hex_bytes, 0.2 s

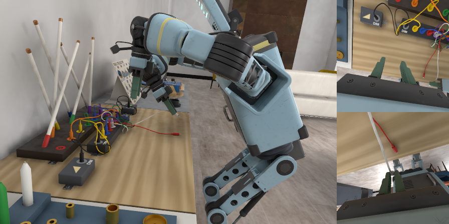R 49 301 1077, 60 79 -11, 17 1 99, 11. L -95 177 818, -9 100 0, 6 1 100, 41. Base. Camera 421, 2 27 96, 100 -9 0

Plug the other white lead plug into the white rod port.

83B90D61F7E09BE7D7FF38008008008008008009F6800800800
